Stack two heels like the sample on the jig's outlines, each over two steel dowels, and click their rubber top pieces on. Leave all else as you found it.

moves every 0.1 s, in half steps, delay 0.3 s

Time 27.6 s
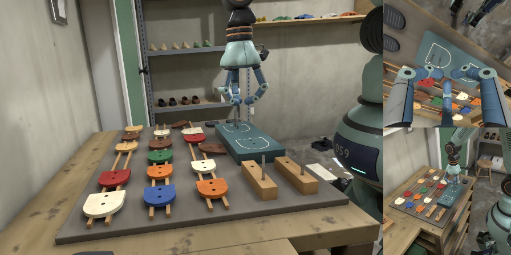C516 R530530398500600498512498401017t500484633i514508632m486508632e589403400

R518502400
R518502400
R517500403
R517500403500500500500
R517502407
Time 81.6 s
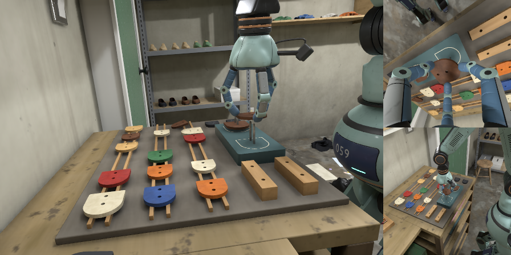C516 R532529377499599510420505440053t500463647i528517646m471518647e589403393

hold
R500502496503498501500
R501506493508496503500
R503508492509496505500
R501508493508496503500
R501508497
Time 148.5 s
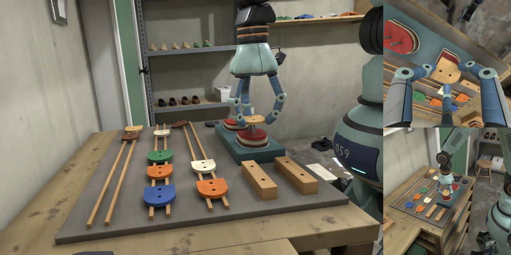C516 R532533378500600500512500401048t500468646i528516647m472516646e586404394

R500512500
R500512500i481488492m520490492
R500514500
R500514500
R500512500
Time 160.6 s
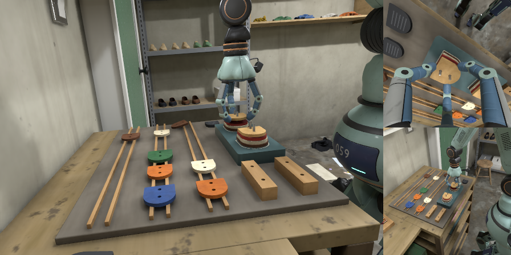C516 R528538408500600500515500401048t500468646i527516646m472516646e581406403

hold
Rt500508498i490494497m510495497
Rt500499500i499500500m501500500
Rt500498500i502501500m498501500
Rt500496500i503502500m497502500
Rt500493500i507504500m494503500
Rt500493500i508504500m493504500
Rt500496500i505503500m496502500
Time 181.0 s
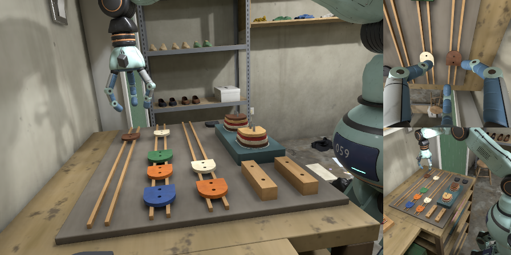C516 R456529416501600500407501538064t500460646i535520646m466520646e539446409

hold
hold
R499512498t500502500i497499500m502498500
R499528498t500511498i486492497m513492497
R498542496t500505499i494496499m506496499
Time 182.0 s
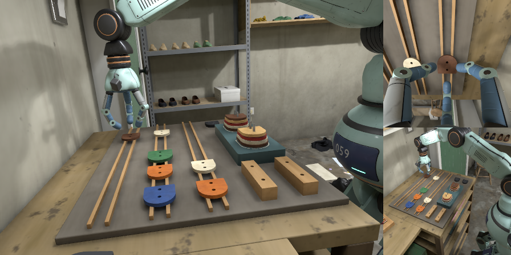C516 R454543415501600500408501539036t500472644i522512643m478512643e536452408

R500510500i502501500
Rm499501500
hold
R500500500
Rt500505500i495497500m505497500
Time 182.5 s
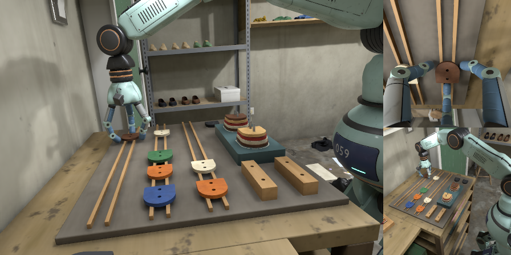C516 R454549415500600500408500539059t500462646i532519647m467519647e535455409

Rt500511500i490494500m510494500
Rt500511500i490494500m510494500
Rt500511500i490494500m511494500
Rt500504498i493496497m507496497
Rt500509496i486491493m514492493
Rt500515493i479488489m521488489
Ri480489491m519489491
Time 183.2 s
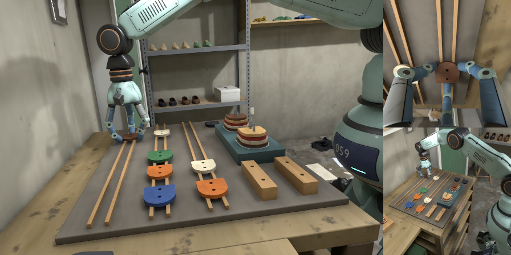C516 R454549415500600500408500539047t500469647i528516648m472516648e535455409

hold
Ri481489492
hold
R500498500
R500490500
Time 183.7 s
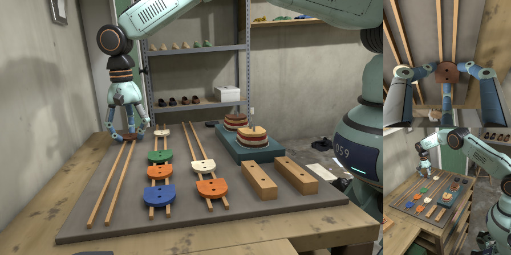C516 R454549415500600500408500539046t500469646i527516646m473515646e535455409

R500478500
R505456497
R514438493
R538434482
R559440471
R576452463
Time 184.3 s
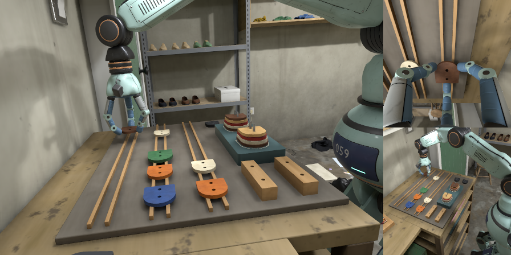C516 R456540414500600500408500539046t500469646i527516646m473515646e538449408

R585466459
R587480456
R590486456
R590492456
R590496456
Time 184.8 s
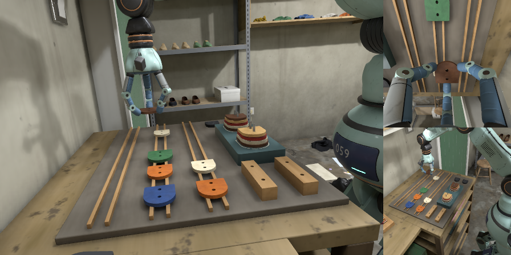C516 R476529405500600500408500539046t500469646i527516646m473515646e554426403

R587498456
R587500456
R588500457
R590500456
R590500456
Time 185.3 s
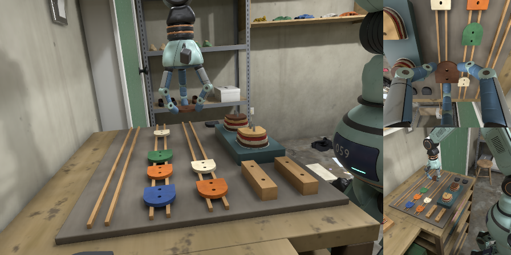C516 R498527394500600500408499539046t500469646i527516646m473515646e567414399

R588500457
R581502461
R568506465
R544514476
R523516489
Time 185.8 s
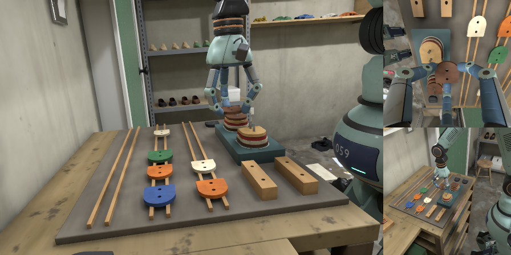C516 R523527382500600501408500539046t500469646i527516646m473515646e584405396

R509510496
R502504499
R500500500498500501500
hold
hold
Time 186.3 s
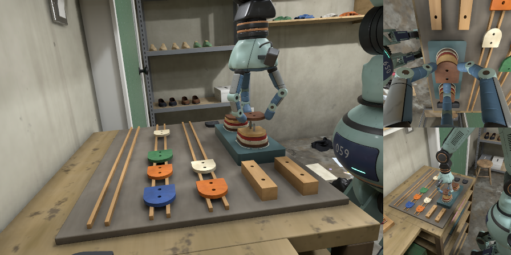C516 R532530378500600500408500539046t500469646i527516646m473515646e589403395

R498502501
R498504501497502499500
R500508500496502500500i482488492
R500510500
R502510499
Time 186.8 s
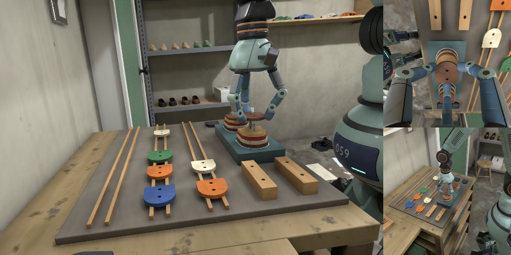C516 R532530378500600499408500539046t500469646i527516646m473515646e589403395

R500510500
R500510500
R500510500
R500510500
R500512500
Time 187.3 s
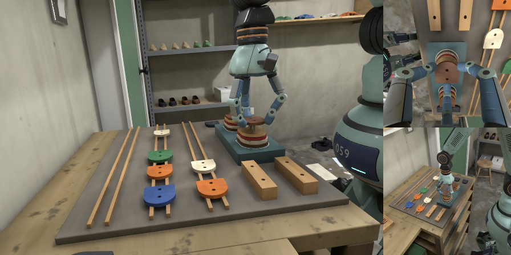C516 R532533378500600498408501540046t500469646i527515646m474515646e586404395

R500512500
R500512500
R500512500
R500512500m517489493
R500510500
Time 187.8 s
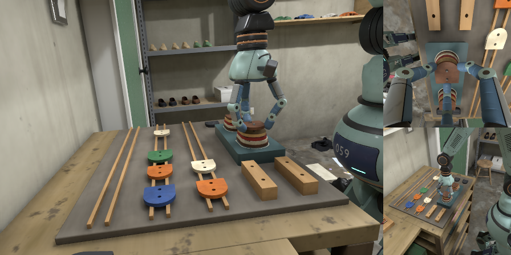C516 R532536378500600498408501540046t500469646i527515646m474515646e585405395

R500508500
hold
hold
hold
R500500500
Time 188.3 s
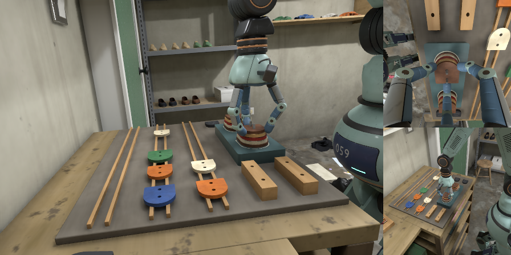C516 R532537378500600498408501540046t500469646i527515646m474515646e583406394

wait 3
Rt500509497i488493496m511493496
Rt500502500i498499500m502499500
Rt500498500i501501500m499501500
Rt500496500i503502500m497502500
Rt500493500i507504500m493504500
Rt500493500i507504500m493504500
Rt500496500i505503500m495503500
Ri501501500m498501500
hold
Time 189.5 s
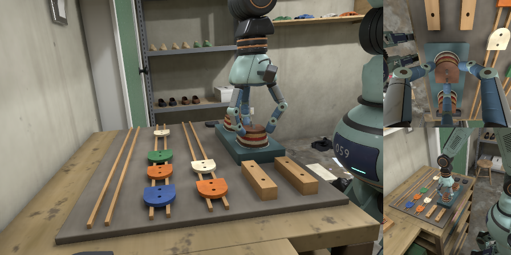C516 R532537378500600498408501540057t500463647i532518647m469518647e583406394

hold
R500496500
R500488500
R499476498
R498458496
R494450487
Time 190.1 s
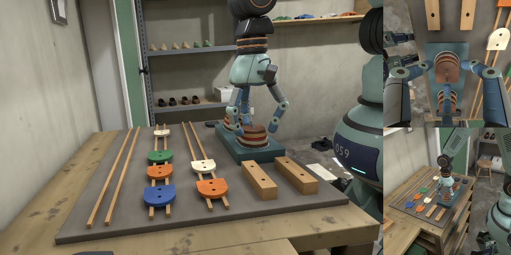C516 R532536378500600498408501540063t500460647i534520647m466520647e584405394

R481460469
R466474448
R454488431
R447498423502500499500
R446502421
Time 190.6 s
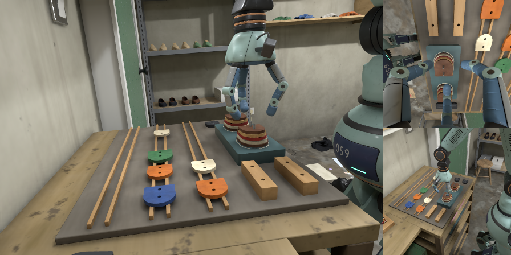C516 R528526371500600498408501540063t500460647i534520647m466520647e588404394

R446502420
R446502421501498502500
R450506424
R458518436
R468528453
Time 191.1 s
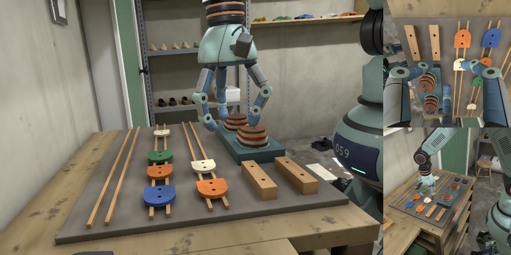C516 R513526350500600500408500539063t500460647i534520647m466520647e575411384

R482528476500500500500
R493520490
R499510498
hold
hold
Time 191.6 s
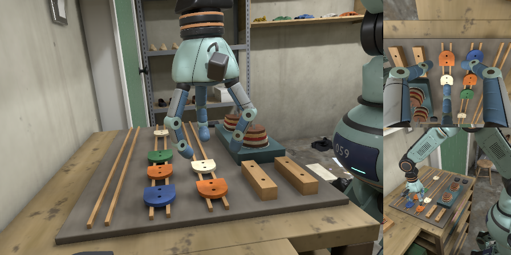C516 R506532339501600500408500539063t500460647i534520647m466520647e567419376

R502512499t500503500i498499500m503499500
R502528499t500507499i490494498m509495498
R502540499t500503500i498499500m502499500
R503548501t500511498i486492496m513492496
R503552501t500498501i503502501m497501501
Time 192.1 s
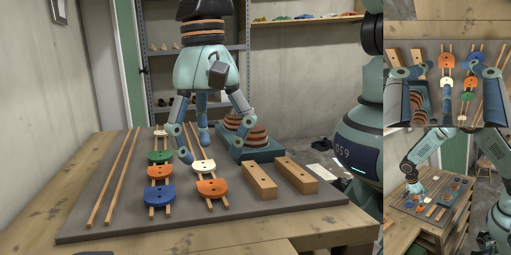C516 R507535339500600500408500539058t500463646i532518647m468519647e566420376

R502548499
R500536500
R500522500t500498500
Rm499501500
R502502499
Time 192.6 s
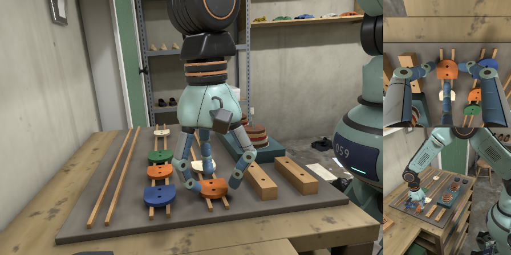C516 R507547339500600500408500539055t500464647i530518647m469517647e561425373

hold
R500500500
Rt500506500i494497500m505497500
Rt500512500i489494500m511494500
Rt500512500i489493500
Rt500509500i492495500
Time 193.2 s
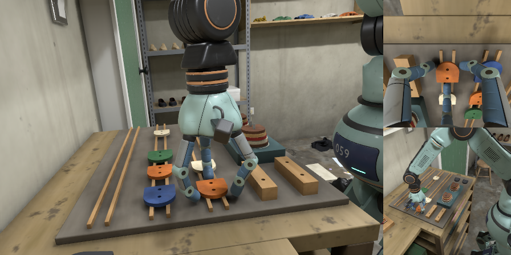C516 R507549338500600500408500539056t500464647i531518647m468518647e560426373

Rt500505498i492495496m507496497
Rt500511495i484490492m515491493
Rt500515492i478487488m521487489
Ri480488490m520488490
Rm519489491
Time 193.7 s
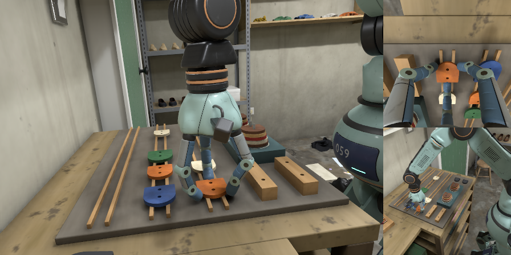C516 R507548338500600500408500539045t500470648i526516648m473516648e561426373

Rt500516494
hold
R500498500
R500492500
R500480500
R501460502
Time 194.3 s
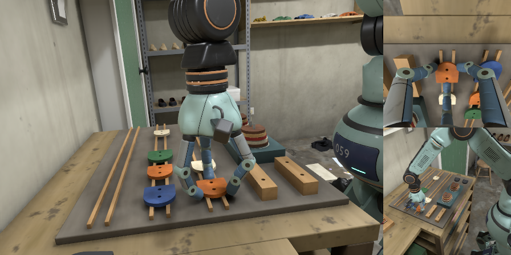C516 R507549338500600500408500539043t500470646i525515647m474515647e561426373

R505440506
R514430520
R524430535
R536444556
R545466569
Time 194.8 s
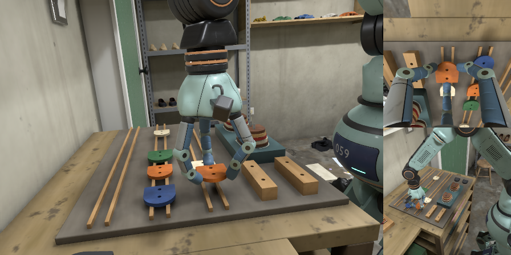C516 R507540339500600500408500539043t500470646i525515647m474515647e564422375

R548482577
R551494582
R553500581
R552500579
R546502573
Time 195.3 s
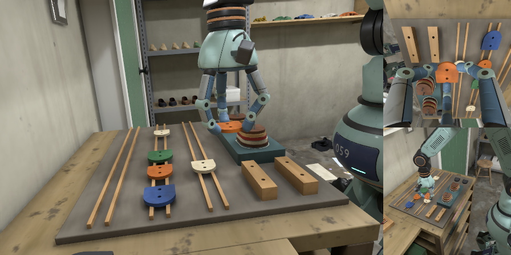C516 R519527357500600500408500539043t500470646i525515647m474515647e580408388

R541508562
R526514541
R511516519
R503510507
hold
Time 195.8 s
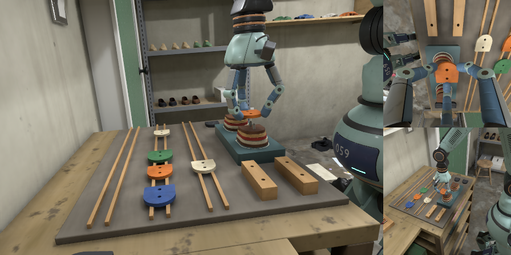C516 R531528377500600500408500539043t500470646i525515647m474515647e589403395

R500500500
hold
hold
R500504500
R500508500499502503500
R500510500
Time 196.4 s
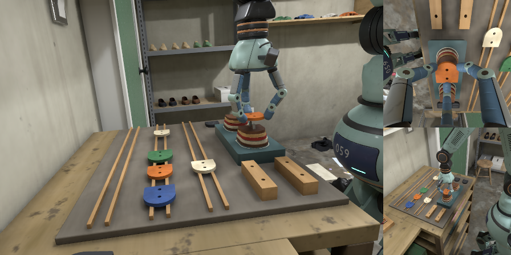C516 R532530378500600500408500539043t500470646i525515647m474515647e589403395

R500508500
R500508500
R500510500
R500510500
R500510500
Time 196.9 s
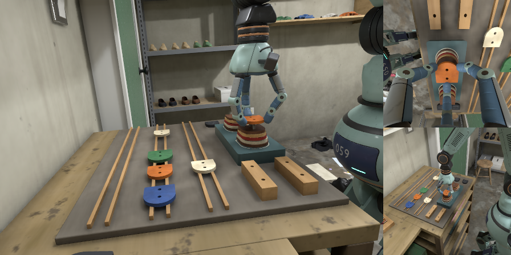C516 R532532378499600500408499540043t500470646i525515647m474515647e587404395

R500510500
R500512500
R500512500t500515495i481487491
R500510500
hold
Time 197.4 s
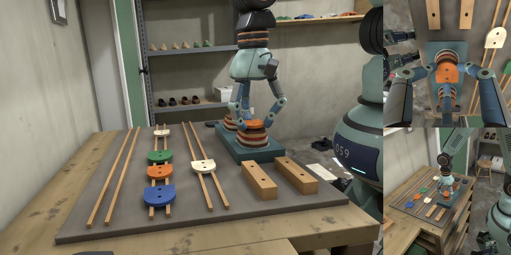C516 R532535378499600500408499540043t500470646i525515647m474515646e585405394

hold
R500500500
hold
hold
hold
